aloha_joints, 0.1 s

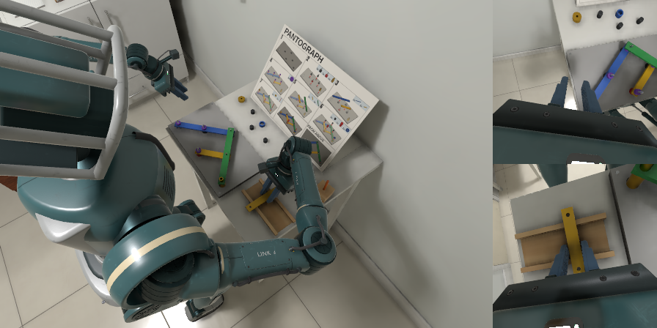R joints 63 23 -84 81 -89 98 -122, 380 -92 22, -50 -1 -87, 0 100 -1, 25. L joints 91 104 -111 132 -108 46 7, 348 366 115, 45 -20 -87, -41 -91 0, 27. Torso joints 370. Base. Camera 119 -406 928, 26 43 -87, 82 -57 -4
[1.589, 1.813, -1.941, 2.300, -1.884, 0.799, 0.126, 0.25, 1.099, 0.405, -1.462, 1.415, -1.551, 1.709, -2.126, 0.23, 0.370, 0.000, 0.000, 0.000]

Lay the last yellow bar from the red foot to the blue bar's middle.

[1.589, 1.813, -1.941, 2.300, -1.883, 0.799, 0.126, 0.24, 1.099, 0.405, -1.462, 1.415, -1.551, 1.709, -2.126, 0.14, 0.370, 0.000, 0.000, 0.000]
